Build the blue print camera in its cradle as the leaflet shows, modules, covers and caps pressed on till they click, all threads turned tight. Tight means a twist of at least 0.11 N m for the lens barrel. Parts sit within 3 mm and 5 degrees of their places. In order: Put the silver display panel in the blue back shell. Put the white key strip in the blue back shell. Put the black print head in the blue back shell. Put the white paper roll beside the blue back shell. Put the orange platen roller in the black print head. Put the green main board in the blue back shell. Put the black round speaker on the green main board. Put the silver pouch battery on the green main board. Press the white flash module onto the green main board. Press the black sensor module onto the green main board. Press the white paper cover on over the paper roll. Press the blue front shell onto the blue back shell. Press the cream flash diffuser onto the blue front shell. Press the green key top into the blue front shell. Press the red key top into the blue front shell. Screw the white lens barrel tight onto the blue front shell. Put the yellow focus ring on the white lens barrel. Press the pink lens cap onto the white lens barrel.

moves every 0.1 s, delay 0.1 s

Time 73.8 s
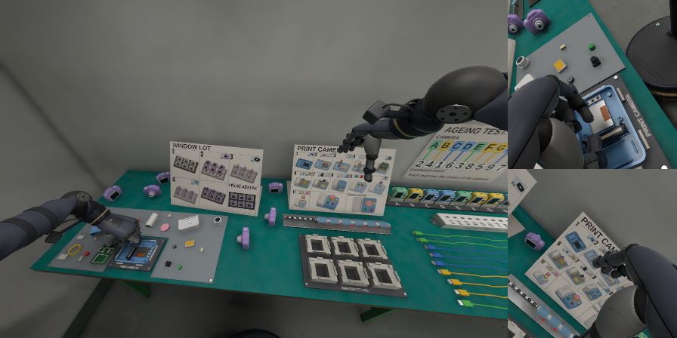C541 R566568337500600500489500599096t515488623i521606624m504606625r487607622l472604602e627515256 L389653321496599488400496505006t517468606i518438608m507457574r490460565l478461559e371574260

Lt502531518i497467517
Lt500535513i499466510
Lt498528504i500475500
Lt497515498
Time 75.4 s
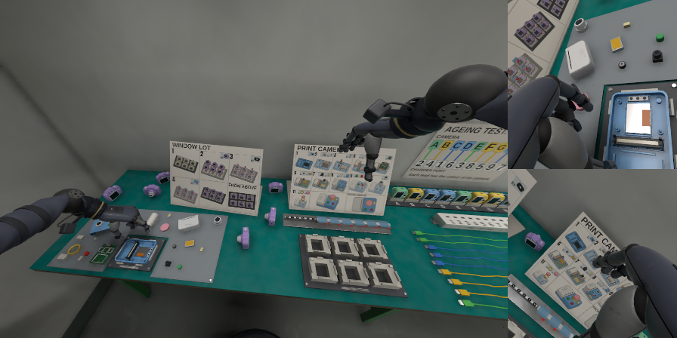C541 R566568337500600500489500599096t515488623i521606624m504606625r487607622l472604602e627515256 L390649333506599484413497451044t515494625i515414626m506456574r490460565l479461559e370572259

L500499530500457497500t500501500e496493494
L500500528500458497500e497493496
L501500526500461498500e498493498
L502500522501468498500e499492502
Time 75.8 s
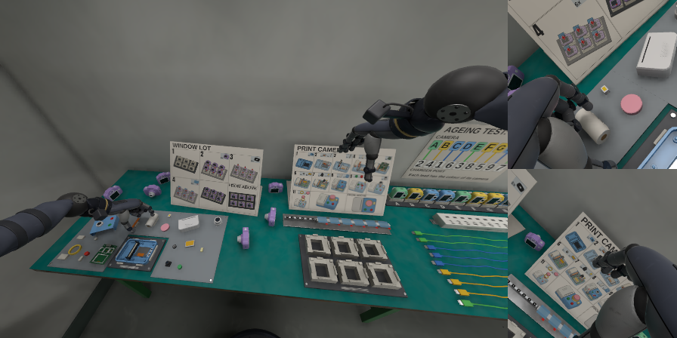C541 R566568337500600500489500599096t515488623i521606624m504606625r487607622l472604602e627515256 L390650346518598490460498408046t515495625i515412626m506457574r490460566l479461560e369571257

L501500517501476499500
L501502510501485499500
L501503505501493500500
hold
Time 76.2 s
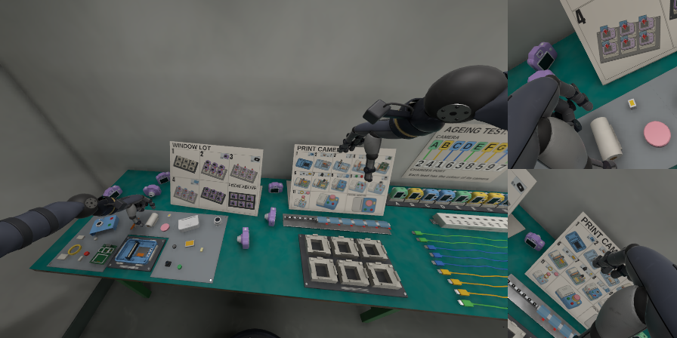C541 R566568337500600500489500599096t515488623i521606624m504606625r487607622l472604602e627515256 L391650352523597498490500400046t515495625i515412626m506457574r490460566l479461560e369568259

L500501500
hold
L500500500
hold
L500501500
L499505501
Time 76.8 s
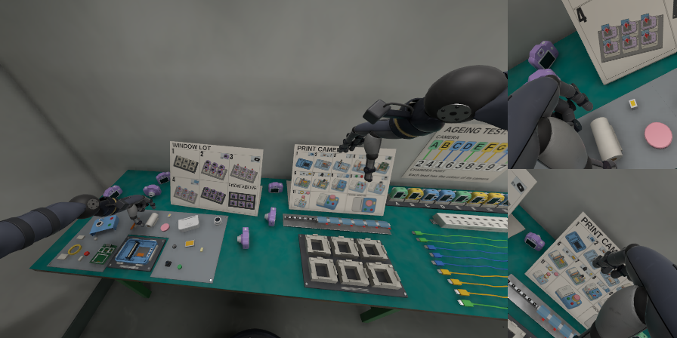C541 R566568337500600500489500599096t515488623i521606624m504606625r487607622l472604602e627515256 L391651353522598498491500400046t515495625i515412626m506457574r490460566l479461560e370568259

L499510501500499499500
L499515500
L499516499500500500500
L500512500
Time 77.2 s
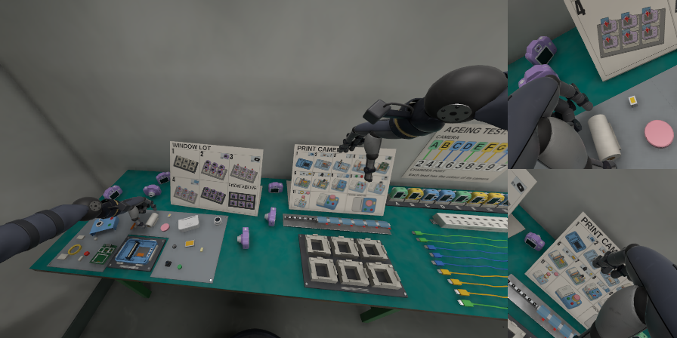C541 R566568337500600500489500599096t515488623i521606624m504606625r487607622l472604602e627515256 L391655353523597498492500400046t515495625i515412626m506457574r490460566l479461560e370571260

L500507500
hold
L500500500
Lt500497500i500503500
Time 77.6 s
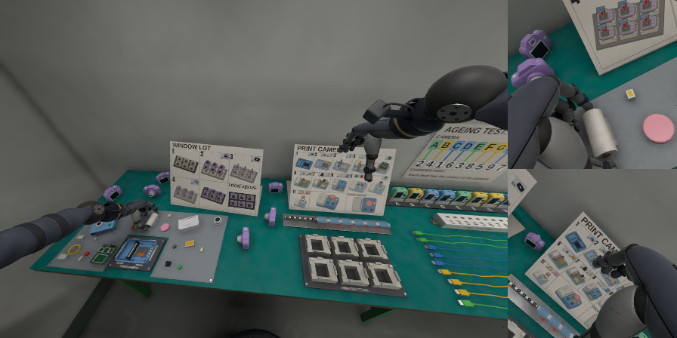C541 R566568337500600500489500599096t515488623i521606624m504606625r487607622l472604602e627515256 L391658353523597498491500400046t515495625i515412626m506457574r490460566l479461560e371573261

L500500500t500496500
Li500504500
Lt500496500i500504500
Li500504500
Lt500497500i500504500
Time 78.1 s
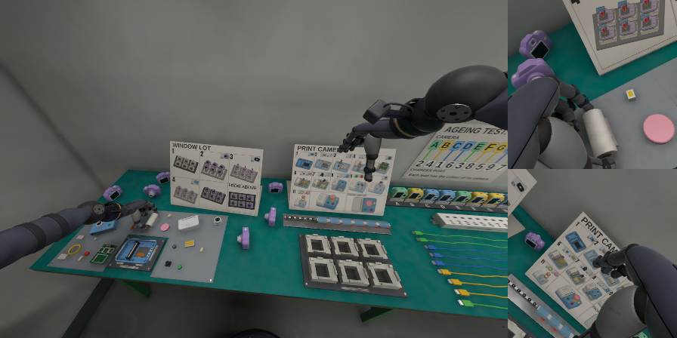C541 R566568337500600500489500599096t515488623i521606624m504606625r487607622l472604602e627515256 L391659353523597498491500400040t515491625i515416626m506457574r490460566l479461560e371573261

Lt500497500i500504500
Lt500497500i500505500
Lt500499500i500501500
Lt500495499i501505499m500500499r500500499l500500499
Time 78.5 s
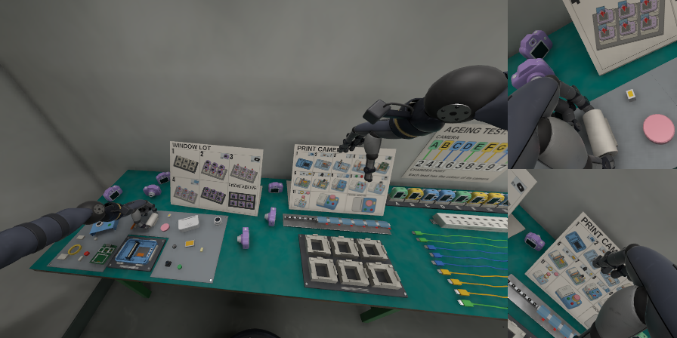C541 R566568337500600500489500599096t515488623i521606624m504606625r487607622l472604602e627515256 L391659353523597498491500400036t515489625i515419626m506457574r490460566l479461560e371573261

Lt500490499i501509499m500500497r500500497l500500497
Lt500489499i501511499l501500497
Lt501487499i501512499m500500497r500500497
L500498500i501513499m500500497r500500497l501499497
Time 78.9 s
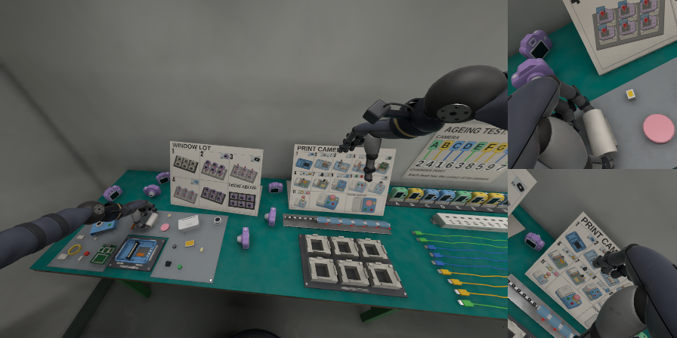C541 R566568337500600500489500599096t515488623i521606624m504606625r487607622l472604602e627515256 L391659353523597498491500400035t515488624i515420625m506457572r490460564l479461558e371573261

L500496500m500500497
L500492500m500500497r500500497
L500488499m500500497r500500497l500500498
L500485499
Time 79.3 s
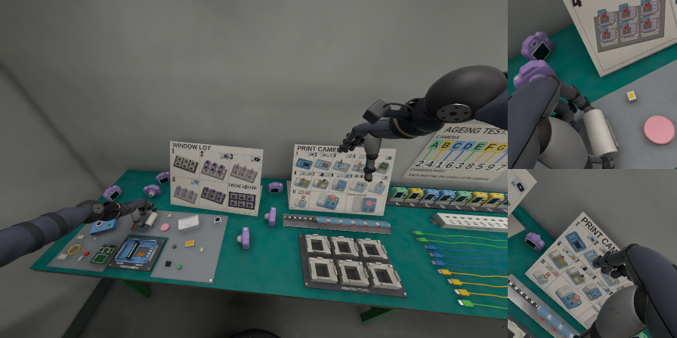C541 R566568337500600500489500599096t515488623i521606624m504606625r487607622l472604602e627515256 L391657353523597498492500400034t515488624i515421626m507457568r490460561l479460555e371572260

L500485500i501512498m500500497r500499497l500500498
L501490500
hold
Lm500499498r499499499l500499499
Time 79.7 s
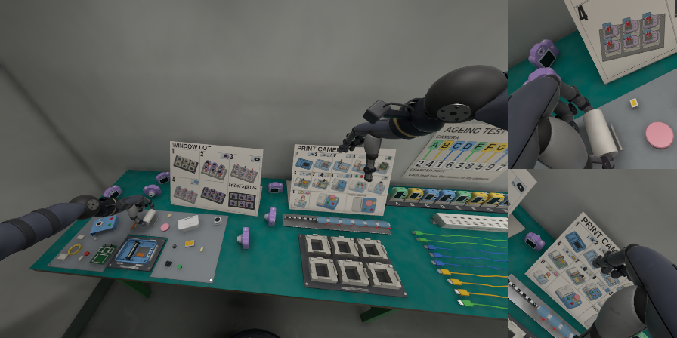C541 R566568337500600500489500599096t515488623i521606624m504606625r487607622l472604602e627515256 L391651353522597498491500400035t515488624i515421625m507456565r490460557l479460552e370569259

hold
L500499500
L500494499m500499499r500498499l500499499
L499490496
L497490488e494490489
